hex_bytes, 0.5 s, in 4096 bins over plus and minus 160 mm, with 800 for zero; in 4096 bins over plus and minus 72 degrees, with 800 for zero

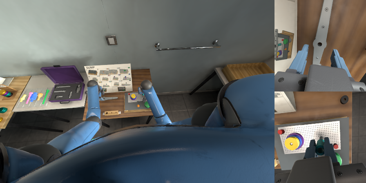R 52 750 382, -3 97 24, 99 0 15, 21. L -348 843 386, 1 100 0, 7 0 -100, 56. Base. Camera 905, 0 88 47, 100 0 0

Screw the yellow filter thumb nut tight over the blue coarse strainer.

7837FD9D3800800800FFF800800800800800800684800800800
